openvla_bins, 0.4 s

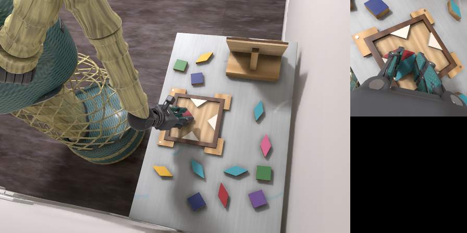R 32 3 1122, 62 0 79, 52 75 -41, 33. Camera 1077, -17 -37 -91

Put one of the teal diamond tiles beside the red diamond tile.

128 128 130 128 128 128 99
